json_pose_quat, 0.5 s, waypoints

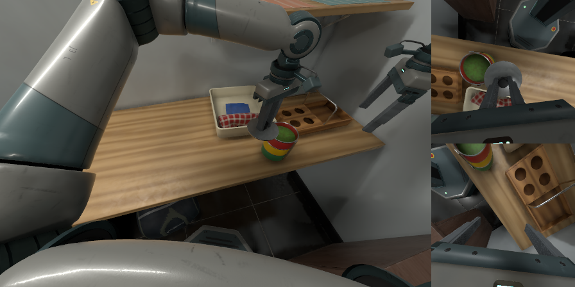R 586 -464 204, 0 1 -100, 94 -33 0, 128. L 509 -110 188, 0 0 -100, -64 77 0, 26. Base. Head 8 52. Camera 130 7 546, 61 9 -79, 14 -99 0
{"right": {"position": [0.586, -0.464, 0.204], "rotation": [0.005, -0.817, -0.577, -0.005], "gripper": 0.128}, "left": {"position": [0.509, -0.110, 0.188], "rotation": [0.001, 0.342, -0.940, -0.002], "gripper": 0.026}, "base": [0.000, 0.000, 0.000], "head": [0.140, 0.908]}

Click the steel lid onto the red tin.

{"right": {"position": [0.591, -0.494, 0.205], "rotation": [-0.001, -0.817, -0.577, -0.003]}, "left": {"position": [0.508, -0.114, 0.189], "rotation": [0.001, 0.343, -0.939, 0.000], "gripper": 0.008}}
